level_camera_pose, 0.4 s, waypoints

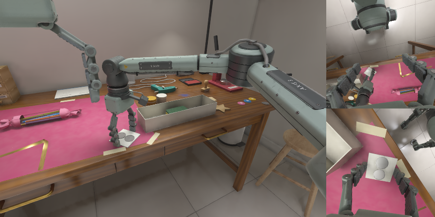R -136 344 451, 0 100 0, -43 0 -91, 79. L -168 106 204, 0 100 0, -90 0 -44, 116. Camera 358, 0 46 89, 100 0 0
R466586363500600500457500409079 L458526301500600500410500456116

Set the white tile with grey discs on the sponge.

R466587363500600500457500409072
